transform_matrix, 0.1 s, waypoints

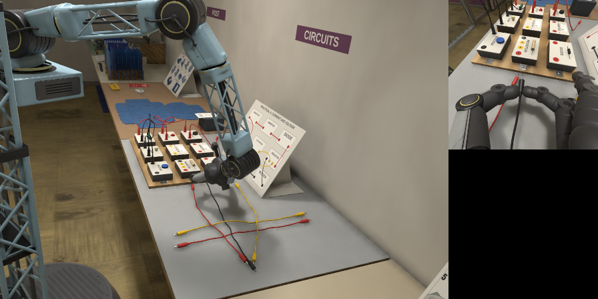R 488 -382 67, 25 77 -59, 95 -31 0, 4, tips 0 -19 158, 30 102 173, 0 8 161, -30 105 172. Base. Camera -431 -1201 712, 72 58 -39, 65 -75 8
matrix: 0.186 0.951 0.248 0.488 0.558 -0.310 0.770 -0.382 0.809 -0.005 -0.588 0.067; gripper: 0.004; thumb: 0.000 -0.019 0.158; index: 0.030 0.102 0.173; middle: 0.000 0.008 0.161; ring: -0.030 0.105 0.172
base: 0.000 0.000 0.000

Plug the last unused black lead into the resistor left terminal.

matrix: 0.185 0.952 0.244 0.488 0.561 -0.307 0.769 -0.382 0.807 -0.005 -0.590 0.081; gripper: 0.000; thumb: 0.000 -0.011 0.153; index: 0.030 0.095 0.176; middle: 0.000 -0.007 0.152; ring: -0.030 0.097 0.175
base: 0.000 0.000 -0.001
